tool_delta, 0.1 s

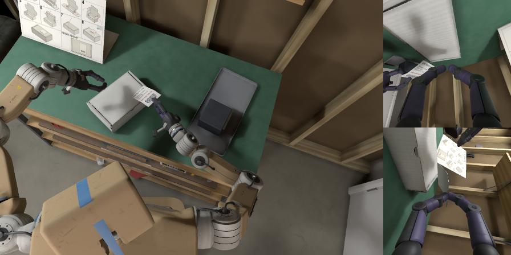R -52 1072 527, -57 13 81, -10 -99 9, 0, tips 0 -4 145, 0 6 146. L -262 1054 595, 57 74 35, -52 0 85, 3, tips 0 10 146, 0 -10 146. Base. Camera 1230, 9 93 36, 100 -9 0

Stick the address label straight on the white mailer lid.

R538507538502495499500t500522485i500466476 L500500500500500500501t500500500i500500500
